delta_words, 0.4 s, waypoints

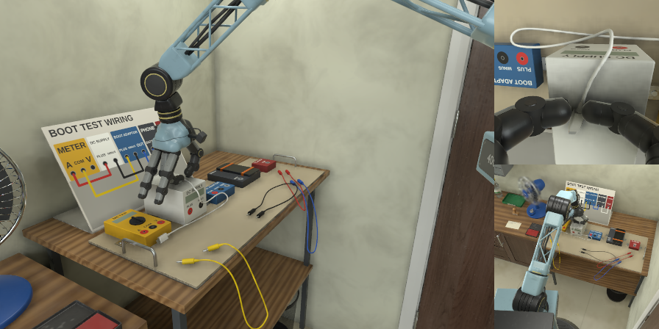R -174 337 891, 12 98 17, -55 21 -81, 9, tips 0 -17 158, 30 125 157, 0 15 160, -30 125 157. Base. Camera 452, 0 32 95, 100 0 0

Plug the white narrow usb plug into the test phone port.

R right 2 near 1 cw 3t500500500i500501500m500500500r500500500 B500500500
